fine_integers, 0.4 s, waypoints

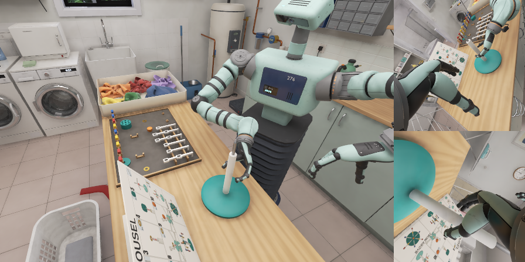R 517 45 135, 90 -25 -37, 26 97 -2, 56, tips 12 5 105, 18 73 105, 4 74 105. L 503 295 308, 1 1 -100, -47 88 0, 81, tips 13 10 103, 18 -89 104, 3 -90 105. Base. Camera 935 231 647, -61 -51 -60, -66 75 2
51721,4509,13500,2421,19399,-1941,5610,1236,468,10467,1810,7309,10537,396,7367,10532,50264,29508,30837,-7599,30366,85,8060,1269,1042,10328,1779,-8906,10425,344,-8955,10524,0,0,0

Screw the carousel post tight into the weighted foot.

51844,4435,19714,2787,21462,-1701,5636,1269,510,10459,1804,7278,10533,401,7335,10532,50267,29467,30847,-7598,30366,105,8060,1268,1034,10331,1783,-8904,10426,343,-8953,10525,-14,6,4
